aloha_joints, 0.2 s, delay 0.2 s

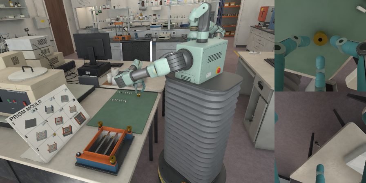R joints 107 66 -64 134 -114 148 153, 284 -301 372, 0 0 -100, 72 70 0, 142, tips 0 -82 147, 71 41 147, -71 41 147. L joints 64 30 -74 99 -152 118 24, 490 134 65, 0 0 -100, 100 -1 0, 40, tips 0 28 147, 24 -14 146, -24 -13 146. Torso joints 350. Base. Camera -517 907 692, 72 -54 -44, -62 -78 -6
[1.116, 0.520, -1.286, 1.724, -2.648, 2.055, 0.426, 0.28, 0.000, 0.028, 0.147, 0.024, -0.014, 0.146, -0.024, -0.013, 0.146, 1.862, 1.150, -1.115, 2.347, -1.993, 2.583, 2.675, 1.00, 0.000, -0.082, 0.147, 0.071, 0.041, 0.147, -0.071, 0.041, 0.147, 0.350, 0.000, 0.000, 0.000]

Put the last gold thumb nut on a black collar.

[1.100, 0.526, -1.329, 1.689, -2.609, 1.955, 0.467, 0.28, 0.000, 0.028, 0.147, 0.024, -0.014, 0.147, -0.024, -0.014, 0.146, 1.863, 1.149, -1.115, 2.346, -1.993, 2.584, 2.674, 1.00, 0.000, -0.082, 0.147, 0.071, 0.041, 0.147, -0.071, 0.041, 0.147, 0.350, 0.000, 0.000, 0.000]
